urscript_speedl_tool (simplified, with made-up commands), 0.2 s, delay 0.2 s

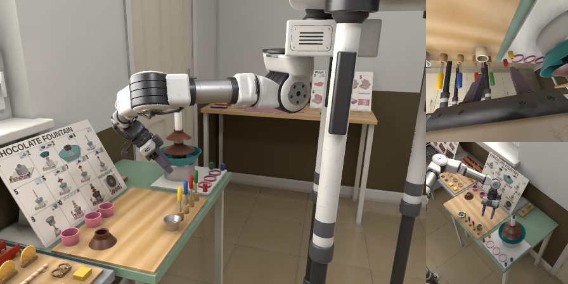R -154 434 1133, 62 78 9, -15 0 99, 54. Base. Camera 562, 0 29 96, 100 0 0

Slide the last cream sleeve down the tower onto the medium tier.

speedl(in_tool([0.035, -0.042, 0.089, 0.03, -0.01, 0.07]), a=5)
rq_move(131)
set_base([0.000, 0.000, 0.00])
